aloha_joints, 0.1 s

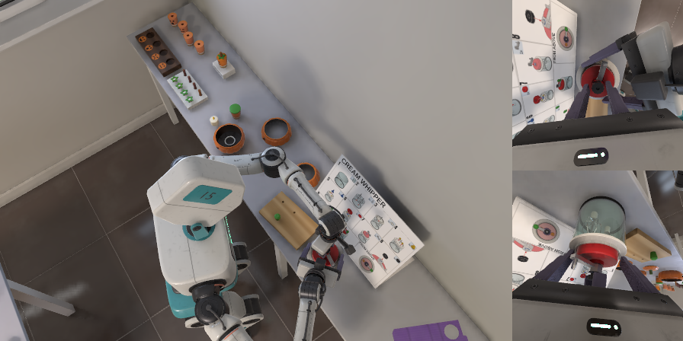R joints 91 64 -100 128 74 -37 15, 455 -100 941, 42 59 -69, -82 57 0, 111. L joints 96 -9 -80 63 91 -100 -161, 456 -102 990, 0 0 -100, -81 -58 0, 40. Torso joints 336. Base. Camera 227 -503 2479, 4 46 -89, 97 -24 -8
[1.667, -0.154, -1.400, 1.107, 1.589, -1.751, -2.817, 0.31, 1.597, 1.125, -1.754, 2.239, 1.289, -0.646, 0.265, 0.87, 0.336, 0.000, 0.000, 0.000]

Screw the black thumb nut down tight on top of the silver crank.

[1.662, -0.157, -1.394, 1.103, 1.579, -1.755, -2.341, 0.31, 1.584, 1.107, -1.771, 2.225, 1.277, -0.665, 0.272, 0.87, 0.335, 0.000, 0.000, 0.000]
